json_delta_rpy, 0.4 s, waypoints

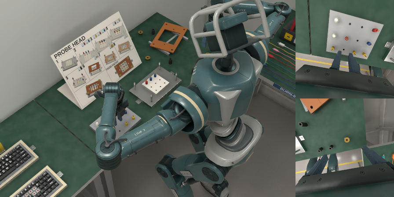R 301 -340 140, 1 1 -100, 0 -100 -1, 110. L 322 314 88, -1 -1 -100, 0 -100 1, 22. Base. Camera -385 871 1357, 43 -45 -78, -74 -68 -1

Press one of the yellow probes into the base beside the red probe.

{"right": {"position": {"x": 0.6, "y": 0.4, "z": 1.0}, "rotation": {"roll": -0.1, "pitch": 0.0, "yaw": 0.0}}, "left": {"position": {"x": -9.4, "y": 45.7, "z": -20.0}, "rotation": {"roll": 0.5, "pitch": -0.4, "yaw": 0.1}}, "base": {"forward": 0.3, "left": -0.3, "turn_left": 0.0}}
